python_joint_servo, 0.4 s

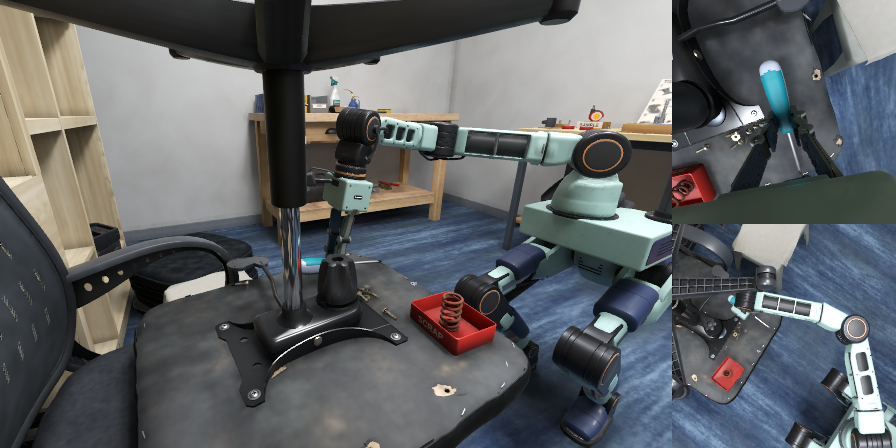R joints 53 88 97 78 85 -89 27, 650 -164 585, 17 -3 -98, -4 -100 2, 21. Torso joints 22. Base. Camera 942 390 886, -45 -83 -33, -88 47 0
arm.servo_j([0.931, 1.528, 1.690, 1.356, 1.488, -1.551, 0.463])
arm.gripper.move(0.021)
torso.move(0.022)
base.move(0.000, 0.000, 0.000)

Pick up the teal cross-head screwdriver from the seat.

arm.servo_j([1.076, 1.524, 1.712, 1.688, 1.302, -1.431, 0.777])
arm.gripper.move(0.000)
torso.move(0.024)
